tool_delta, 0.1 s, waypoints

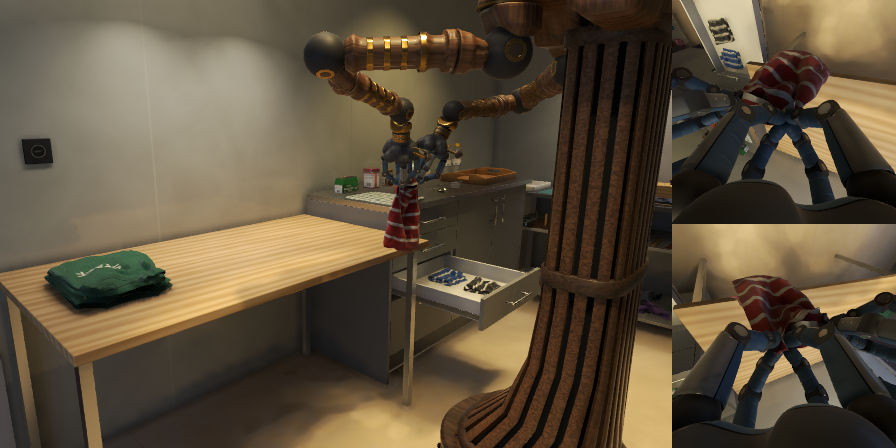R 299 230 1765, -48 87 -11, -88 -48 1, 8, tips 0 -15 173, 13 -2 173, 0 12 172, -12 -3 171. L 233 230 1696, 9 88 47, 3 47 -88, 3, tips 0 14 174, 11 1 172, -3 -9 171, -10 2 171. Base. Camera 1319, 0 22 98, 100 0 0

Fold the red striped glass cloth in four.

R500501501500500501492t500520486i470501478m500471478r527503480 L499501500500501501497t500478484i472499477m503527479r529498478 B475470501
